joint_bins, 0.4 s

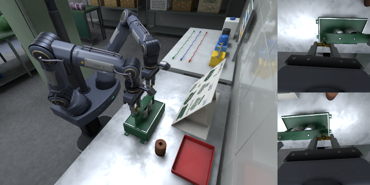R joints -26 30 -9 83 -15 75 23, 491 -115 197, 0 0 -100, 0 -100 0, 43. L joints -8 34 26 81 -32 81 36, 481 71 201, -1 0 -100, -8 -100 0, 43. Torso joints 451. Base. Camera 757 -508 710, -40 64 -66, 87 48 -6

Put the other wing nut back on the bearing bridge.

129 129 128 131 128 124 130 77 130 134 130 127 124 125 139 78 128 128 128 128
